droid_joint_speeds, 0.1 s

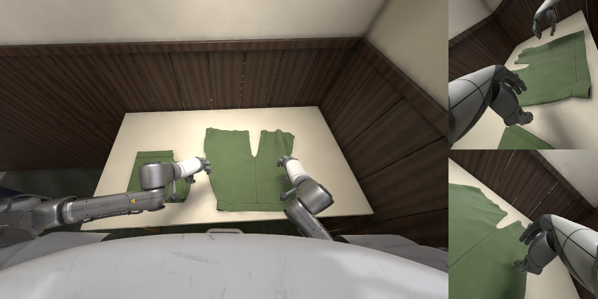R joints -20 30 -30 127 -19 -50 43, 428 -256 105, 29 0 -96, 95 5 29, 45, tips 14 20 134, 25 81 135, 7 82 135, -11 82 131. L joints 17 54 -70 133 4 -47 41, 396 106 121, 9 -10 -99, -64 76 -14, 53, tips 13 -16 134, 25 -85 135, 7 -86 136, -12 -86 132. Torso joints 857. Base. Camera 122 1 763, 54 0 -84, 1 -100 0

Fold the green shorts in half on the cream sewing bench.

[0.69, 0.34, -0.08, -0.15, 0.82, -0.39, -0.21, 0.57, 0.000, 0.000, 0.000, 0.000, 0.000, 0.000, 0.000, 0.000, 0.000, 0.000, 0.000, 0.000, 0.14, -0.01, -0.24, 0.06, 0.10, 0.09, -0.28, 0.48, 0.000, 0.000, 0.000, 0.000, 0.000, 0.000, 0.000, 0.000, 0.000, 0.000, 0.000, 0.000, 0.000, 0.000, 0.000, 0.00]
